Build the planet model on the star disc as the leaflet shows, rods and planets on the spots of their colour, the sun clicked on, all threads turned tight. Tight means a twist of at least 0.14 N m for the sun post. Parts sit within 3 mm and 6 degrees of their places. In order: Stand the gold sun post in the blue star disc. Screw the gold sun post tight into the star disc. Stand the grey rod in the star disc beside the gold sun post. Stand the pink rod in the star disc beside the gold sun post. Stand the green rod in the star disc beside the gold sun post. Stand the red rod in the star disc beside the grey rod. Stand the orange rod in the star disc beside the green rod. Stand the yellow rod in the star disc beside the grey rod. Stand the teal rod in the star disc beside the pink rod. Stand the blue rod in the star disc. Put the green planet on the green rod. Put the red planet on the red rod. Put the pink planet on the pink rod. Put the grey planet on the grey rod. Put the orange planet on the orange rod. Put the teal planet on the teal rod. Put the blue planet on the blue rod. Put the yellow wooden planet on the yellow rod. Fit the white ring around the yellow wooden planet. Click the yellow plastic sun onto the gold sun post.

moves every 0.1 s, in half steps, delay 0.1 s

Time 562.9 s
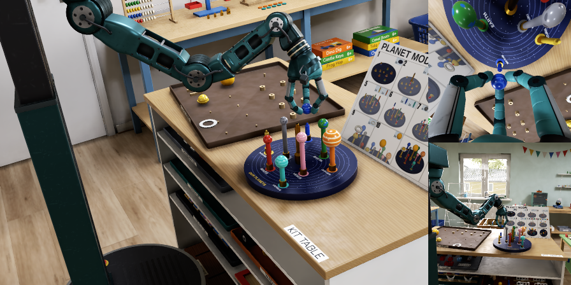C529 R545666588500600500421500562025t500478652i517510652m482510652e472638606

R498532502i492493496m509491495
R500530500i492493496m508491495
R498524500i492493496m508491495
R500516500i492493496m508491495
R500514500t500508497i492493496m508491495
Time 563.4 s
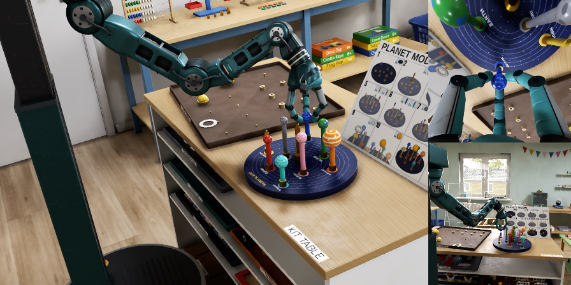C529 R544672588500600500421500562025t500478652i517510652m482510652e470641606

R500512500i492493496m508491495
R500508500i492493496m508491495
Ri492493496m508491495
Ri492493496m508491495
Ri492493496m508491495
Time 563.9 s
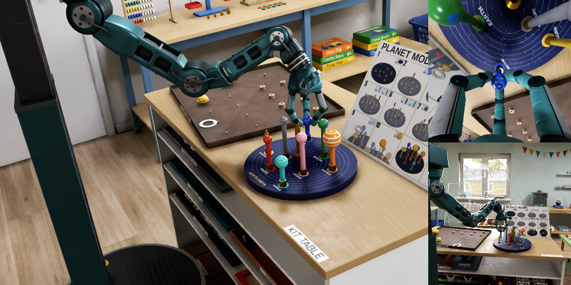C529 R545675588500600500421500562025t500478652i517510652m482510652e470642606

Rt500506497i494495497m507493496
Rt500502499i498498499m503497499
Rt500499500i501500500m499500500
Rt500499500
Rt500498500i501501500m499501500
Rt500498500i502501500m498501500
Rt500497500i503502500m497502500
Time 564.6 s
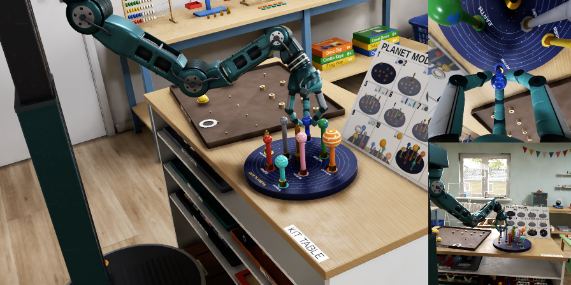C529 R545675588500600500421500562029t500476652i519511652m480511652e470642606

Rt500498500i504502500
Rm497501500
Rt500499500i502501500
Ri502501500
R500494500
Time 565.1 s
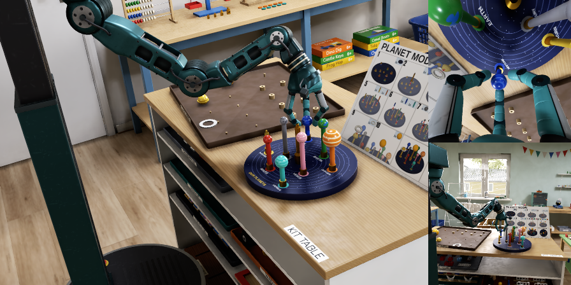C529 R545675588500600500421500562037t500473652i523513652m477514652e470642606

R500486500
R500472500
R500464500
R500468500
R500478500
